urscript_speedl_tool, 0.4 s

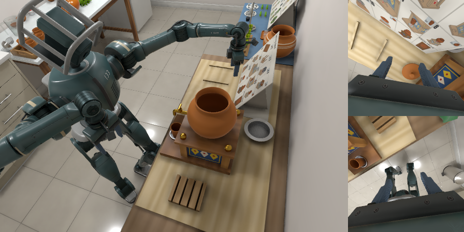R -288 647 419, 1 100 0, -59 1 -81, 74. L 238 737 881, 0 100 0, 0 0 -100, 70. Base. Camera 955, -7 78 63, 100 9 0

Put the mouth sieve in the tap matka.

speedl(in_tool([0.000, 0.000, 0.000, 0.00, 0.00, 0.00]), a=5) # right
rq_move(82) # right
speedl(in_tool([0.000, 0.000, 0.000, 0.00, 0.00, 0.00]), a=5) # left
rq_move(93) # left
set_base([0.008, 0.034, -0.490])
